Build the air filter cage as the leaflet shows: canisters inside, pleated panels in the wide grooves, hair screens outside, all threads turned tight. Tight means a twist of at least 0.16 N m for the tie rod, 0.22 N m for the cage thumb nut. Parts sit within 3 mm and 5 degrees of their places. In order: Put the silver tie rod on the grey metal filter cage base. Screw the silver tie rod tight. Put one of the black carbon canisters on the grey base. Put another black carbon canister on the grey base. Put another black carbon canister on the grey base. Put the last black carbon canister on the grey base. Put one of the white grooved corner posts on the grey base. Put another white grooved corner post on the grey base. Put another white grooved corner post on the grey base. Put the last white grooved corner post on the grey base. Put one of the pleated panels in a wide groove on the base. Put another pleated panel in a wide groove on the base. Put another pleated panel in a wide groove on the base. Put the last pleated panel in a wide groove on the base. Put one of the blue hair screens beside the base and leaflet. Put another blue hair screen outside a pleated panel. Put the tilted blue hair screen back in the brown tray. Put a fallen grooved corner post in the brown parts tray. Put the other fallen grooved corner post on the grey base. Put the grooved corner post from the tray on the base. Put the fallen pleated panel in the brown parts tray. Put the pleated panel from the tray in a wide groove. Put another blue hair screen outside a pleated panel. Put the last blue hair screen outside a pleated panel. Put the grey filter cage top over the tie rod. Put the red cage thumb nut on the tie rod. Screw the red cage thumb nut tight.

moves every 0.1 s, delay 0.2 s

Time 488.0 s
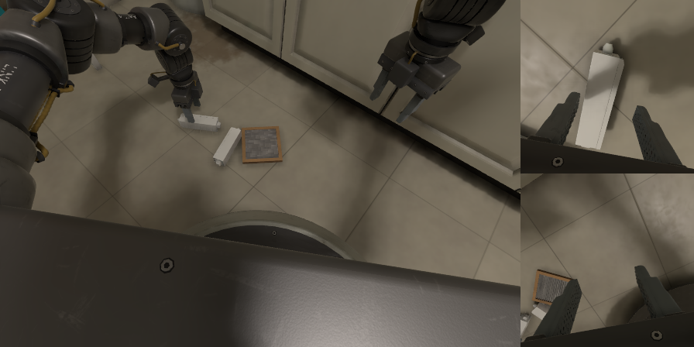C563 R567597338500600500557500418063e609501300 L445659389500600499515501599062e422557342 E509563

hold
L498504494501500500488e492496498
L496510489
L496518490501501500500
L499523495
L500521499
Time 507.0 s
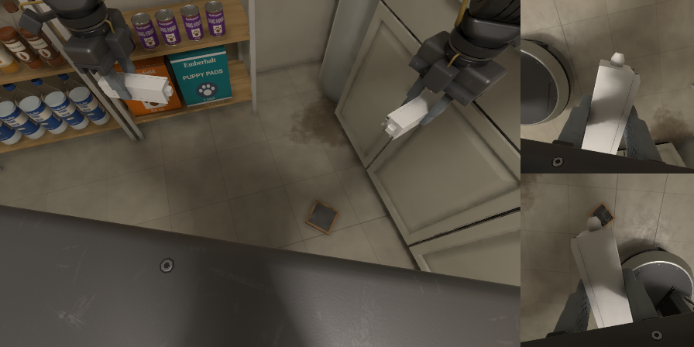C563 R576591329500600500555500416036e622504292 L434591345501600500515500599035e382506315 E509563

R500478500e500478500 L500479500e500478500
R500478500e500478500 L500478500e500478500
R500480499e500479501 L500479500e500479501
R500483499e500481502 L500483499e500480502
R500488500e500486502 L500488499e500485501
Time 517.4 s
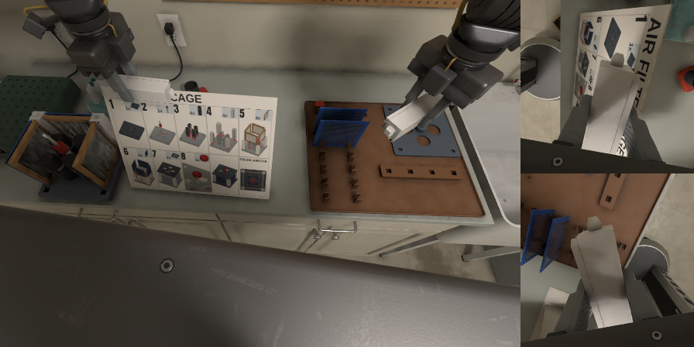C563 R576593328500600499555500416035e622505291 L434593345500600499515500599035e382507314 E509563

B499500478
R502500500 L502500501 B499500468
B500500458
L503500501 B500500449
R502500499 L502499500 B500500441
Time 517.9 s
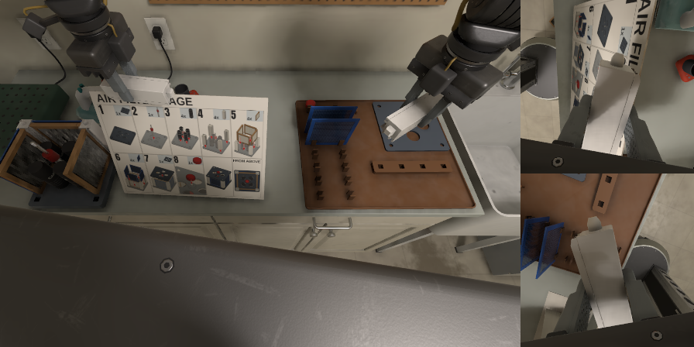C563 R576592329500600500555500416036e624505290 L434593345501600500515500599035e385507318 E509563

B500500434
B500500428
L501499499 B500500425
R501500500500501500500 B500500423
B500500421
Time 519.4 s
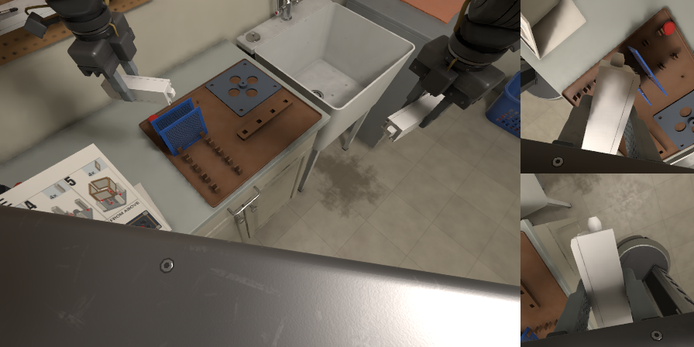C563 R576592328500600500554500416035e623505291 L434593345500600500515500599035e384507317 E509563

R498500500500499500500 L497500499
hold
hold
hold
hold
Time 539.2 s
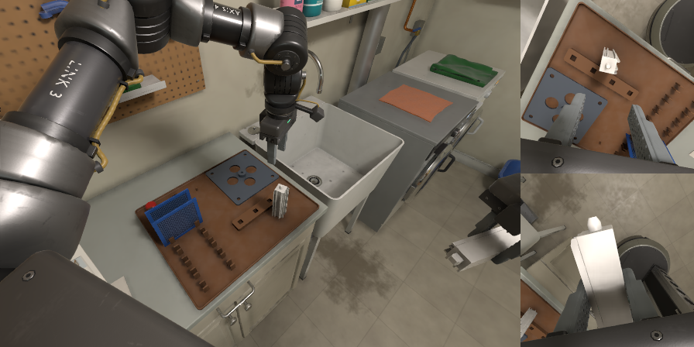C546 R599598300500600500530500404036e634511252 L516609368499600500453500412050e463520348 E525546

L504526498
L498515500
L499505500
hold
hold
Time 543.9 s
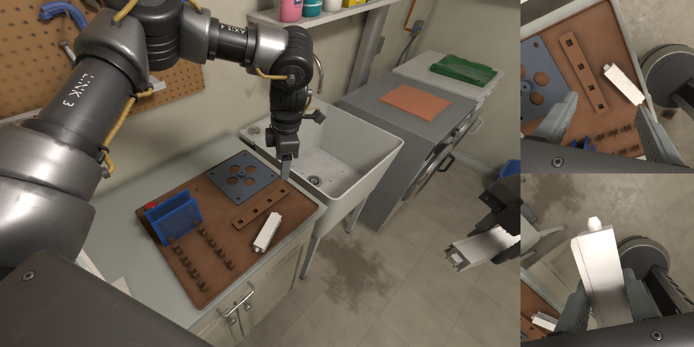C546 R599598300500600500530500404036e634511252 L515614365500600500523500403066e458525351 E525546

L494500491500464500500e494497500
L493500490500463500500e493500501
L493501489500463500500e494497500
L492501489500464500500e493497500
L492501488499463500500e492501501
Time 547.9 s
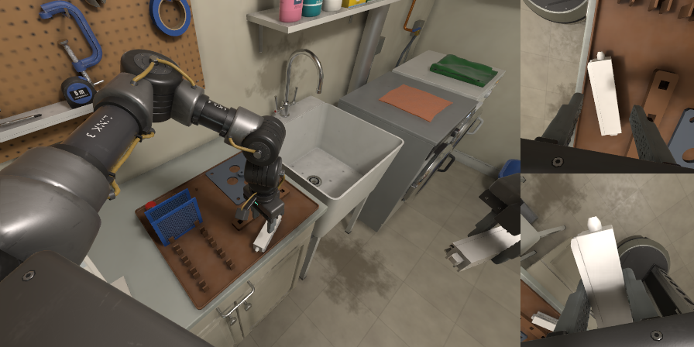C546 R599598300500600500530500404036e634511252 L504653346500600500431500573054e452554356 E525546

L504530503e507518498
L501528501
L500524500
L500518500
L500511500
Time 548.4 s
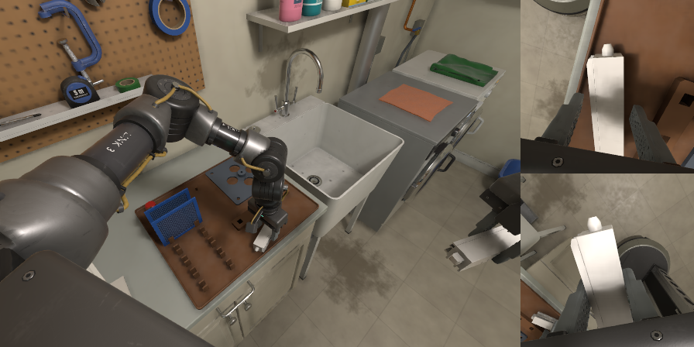C546 R599598300500600500530500404036e634510252 L506668347500600500427500568054e456564354 E525546

hold
hold
L500500500
L500500500500500500470
hold
hold
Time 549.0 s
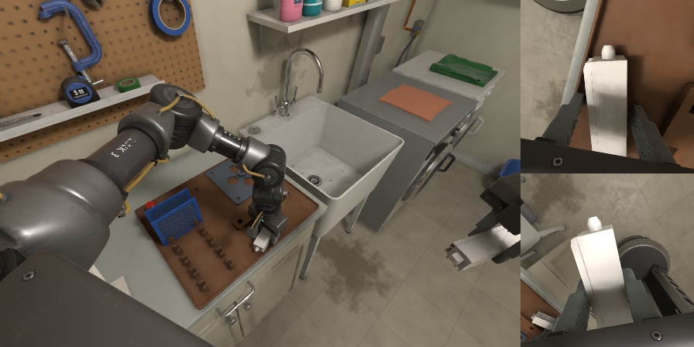C546 R599598300500600500530500404036e634510252 L506671347500600501427500568054e456567354 E525546

hold
hold
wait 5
L500493500
L500485500
L500476500
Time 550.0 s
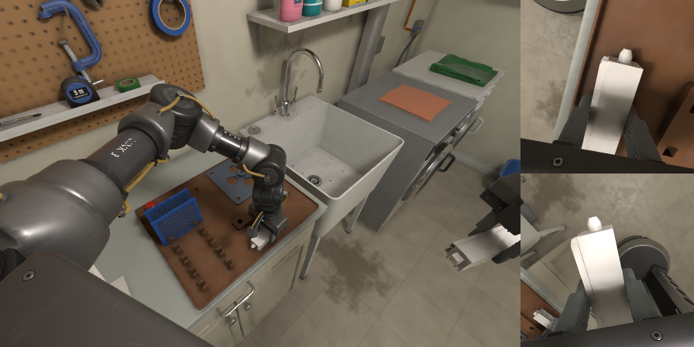C546 R599598300500600500530500404036e634510252 L506671347500600500427500568035e456566354 E525546

L500471499
L500471499499500500500
L500476500e498482501
L499486500e499487501
hold
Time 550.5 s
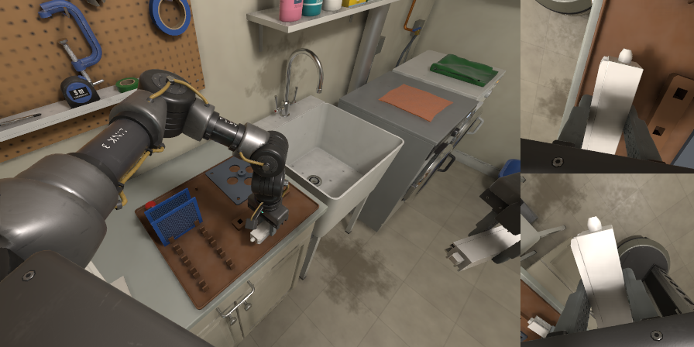C546 R599598300500600500530500404036e634510252 L506658347500600500427500568035e454558355 E525546

hold
hold
hold
L500487500
L500473500
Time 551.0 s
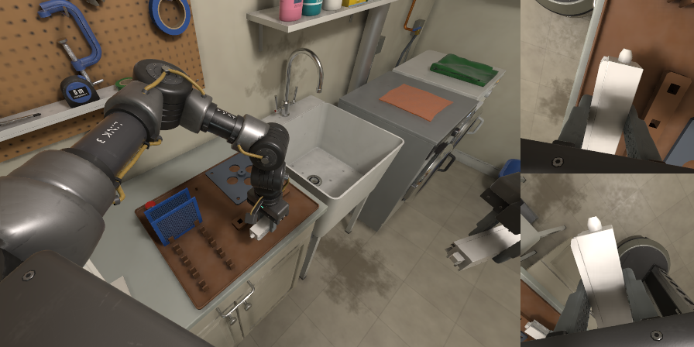C546 R599597300500600500530500404036e634510252 L506656347500600500427500568035e454556355 E525546

L501458500
L500452499500502500500
L500461500500511500500e498469498
L500475500500520501500
L500483500500529501500
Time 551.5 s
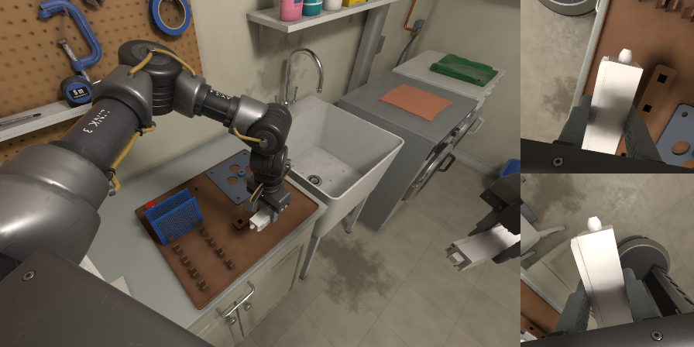C546 R599598300500600500530500404036e634510252 L506639347501600500429501570035e451543355 E525546

L500485500500534500500
L500484500500536500500
L500484500500536500500
L500484500500536500500e499483497
L500484502500536500500e500482496
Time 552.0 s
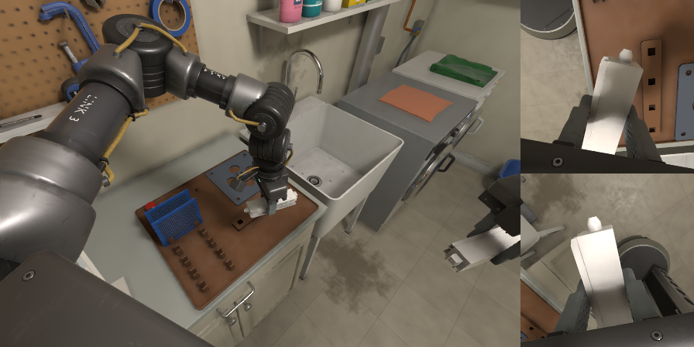C546 R599599300500600500530500404036e634511252 L506631347500600500476500597035e451536354 E525546

L500484502500536500500e500482496
L501484503500536500500
L501484504500537500500
L501485504500536500500
L501485505500536500500
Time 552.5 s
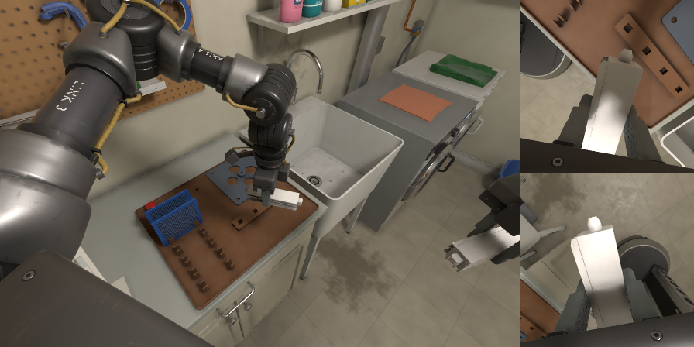C546 R599599300500600500530500404036e634511252 L506623348500600500539500592035e450528352 E525546

L501485506500537500500
L502486508500537500500e501485495
L502487509500536500500e503484494
L502488510501536500500
L503488510501537500500
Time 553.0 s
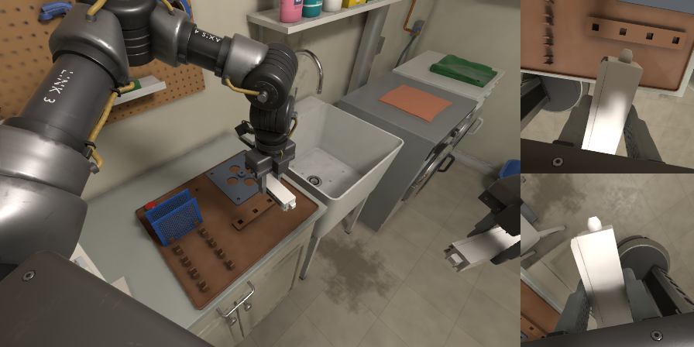C546 R599598300500600500530500404036e634511252 L507615352500600500587500550035e451520350 E525546

L502489511500536500500
L503490513500536500500
L503492513500537500500
L503493513500537500500e506490495
L503493514500537500500e506490495
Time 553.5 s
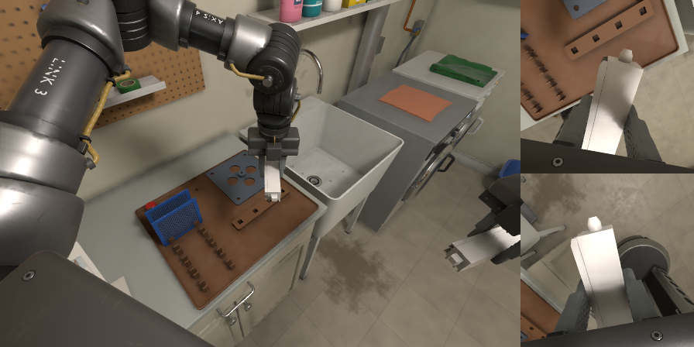C546 R599598300500600500530500404036e634511252 L508610358500600500599500488035e453516348 E525546

L503494514500536500500e507491495
L504496513500536500500e507494496
L503496513500537500500e505501500
L503497512500537499500
L502498511500537499500e503503501
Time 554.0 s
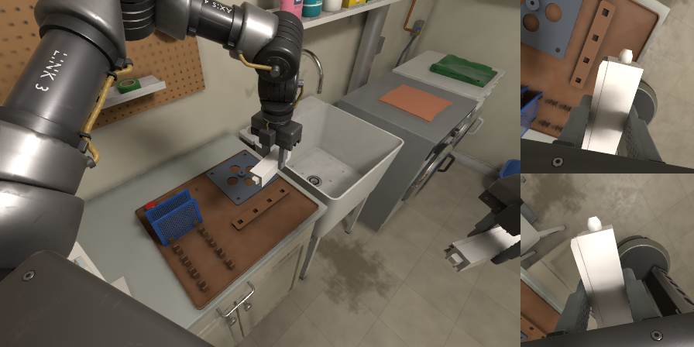C546 R599598300500600500530500404036e634511252 L510607365499600500572500430035e456512346 E525546

L502499510501536500500e504504501
L502499509501536500500
L502499508500537500500e505501500
L502499506500537500500e504502500
L501500505500536500500e504502500
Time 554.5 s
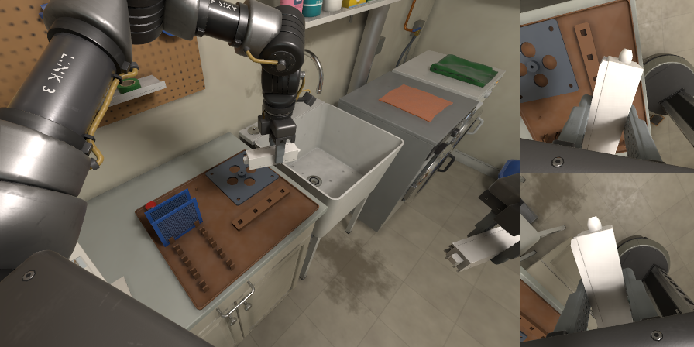C546 R599598300500600500530500404036e634511252 L511607370500600500515500401035e458513346 E525546

L501500504500535500500e502503501
L500499504500528500500e501502501
L500499502500520500500e502502501
L500500501500511500500
hold
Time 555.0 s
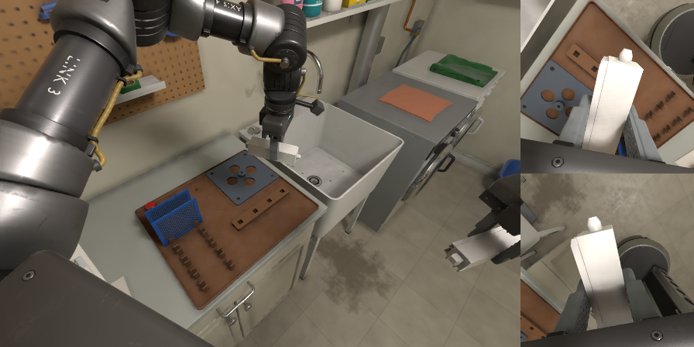C546 R599598300500600500530500404036e634511252 L512606373500600500459500409035e459515347 E525546

hold
hold
L501505499497500495500
L502511498494500490500
L503517497491500483500
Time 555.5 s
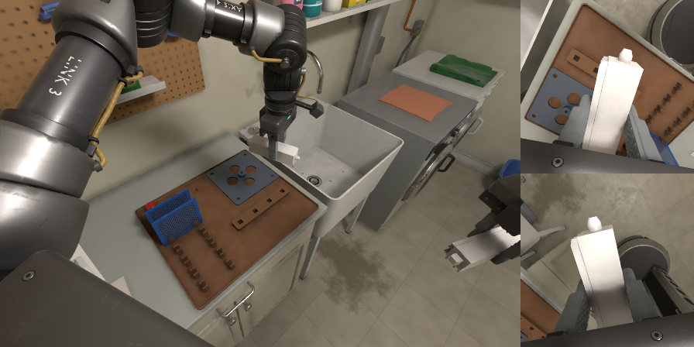C546 R599598300500600500530500404036e634511252 L512607373502600499453500412035e457516348 E525546

L505519497489500478500
L505520497487500475500
L505519497487500475500
L506518497487500475500
L506517497487500475500
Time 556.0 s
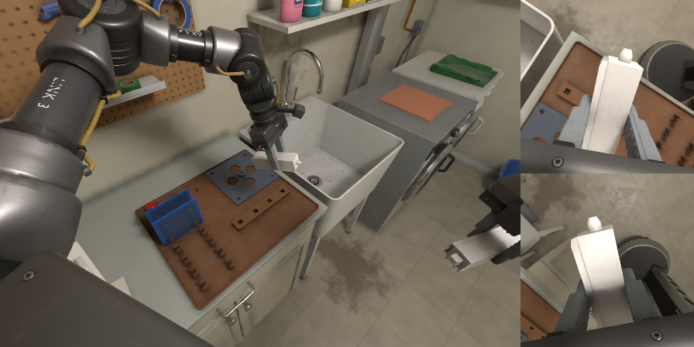C546 R599598300500600500530500404036e634511252 L515617371537591480452500412035e437532353 E525546

L505517497486500475500
L505517498486500475500
L504517498487499474500
L503516498487499474500
L502515498487500475500
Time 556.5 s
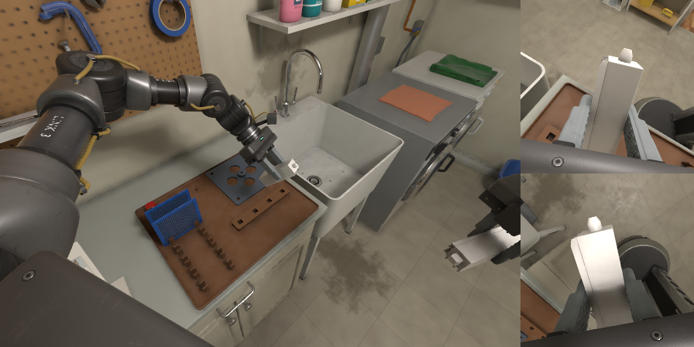C546 R599598300500600500530500404036e634511252 L517625370570560462452500412035e423556354 E525546

L503515499487500475500
L503515499487500475500
L502516499487499476500
L501518499489499481500
L500521498493500487500
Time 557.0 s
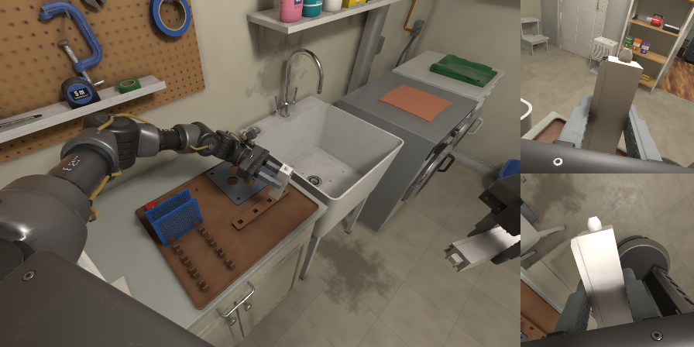C546 R599598300500600500530500404036e634511252 L518633369587516453452500412035e424584348 E525546

L500526498497500493500
L501530499
L501527499
L501521499
L500515500
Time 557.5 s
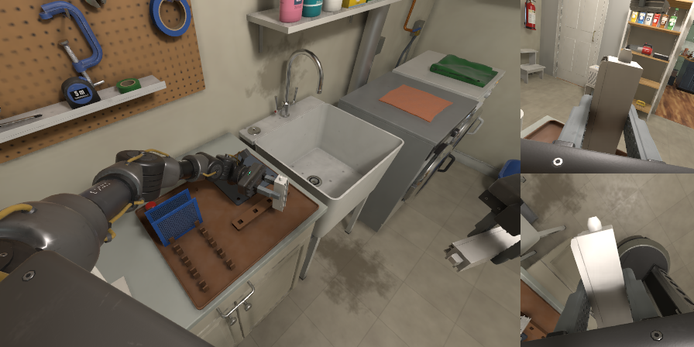C546 R599598300500600500530500404036e634511252 L518646369588502453453501412035e435600343 E525546

L500511500
L500506499
hold
L500500500
hold
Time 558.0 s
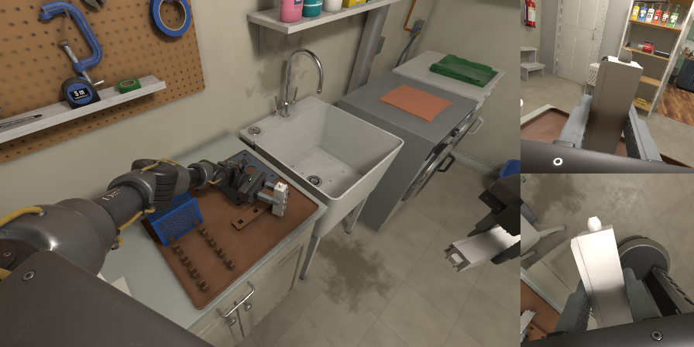C546 R599598300500600500530500404036e634511252 L518651369588502453453501412035e439603341 E525546

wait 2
L500501500
hold
L500502500
hold
L500502499
L500502499
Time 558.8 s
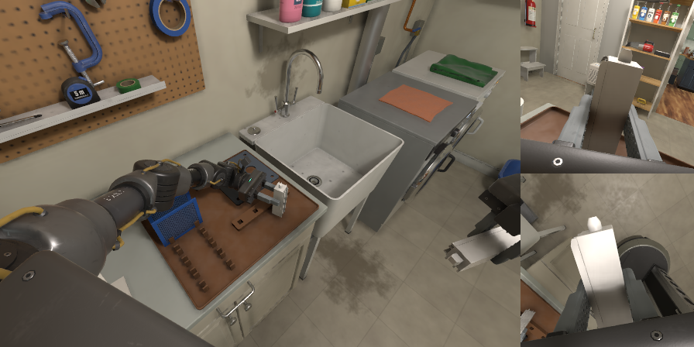C546 R599598300500600500530500404036e634511252 L518652369588502453453501412035e440603341 E525546

L500502499
L500502500
hold
L500500500
hold
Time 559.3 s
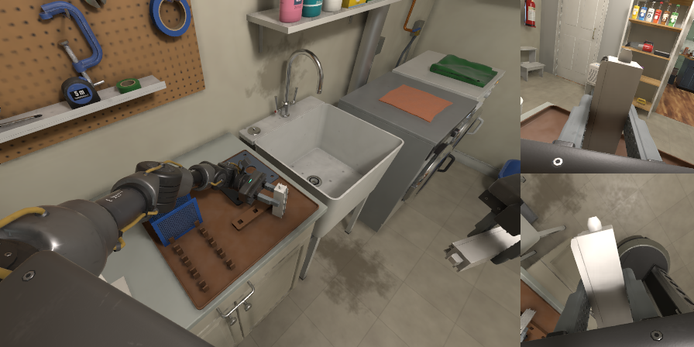C546 R599598300500600500530500404036e634511252 L518652369588502453453501412035e442604341 E525546

hold
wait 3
L500500500500500500521
hold
hold
hold
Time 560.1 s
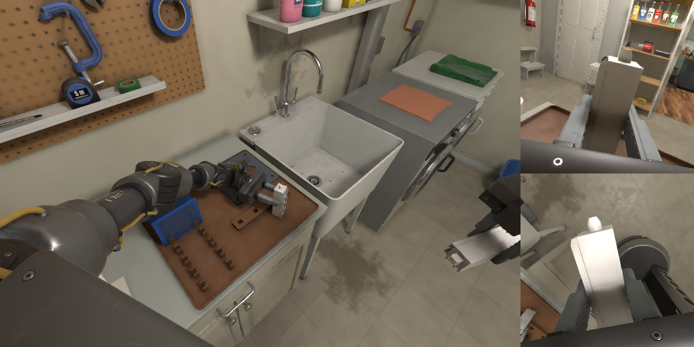C546 R599598300500600500530500404036e634511252 L518652369588502453453501412035e441604341 E525546

hold
hold
L498499501
L492496504
L484494508
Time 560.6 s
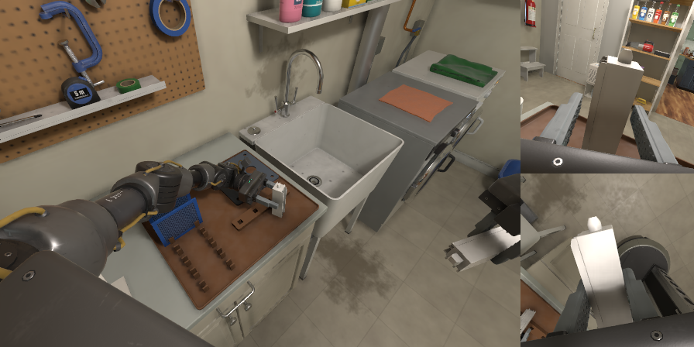C546 R599598300500600500530500404036e634511252 L518652369588502453453501412056e441604341 E525546

L480493510
L480491510
L483484509
L487477507
L493468504
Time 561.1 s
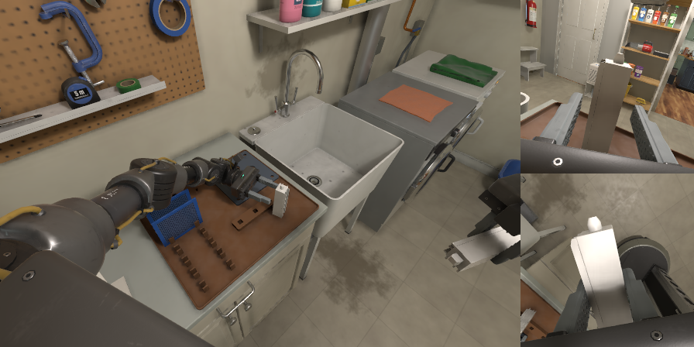C546 R599598300500600500530500404036e634511252 L510649373588502453453500412056e436601342 E525546

L497462501
L500457499
L502460498500500501500
L506467497501500503500
L510478495503500506500
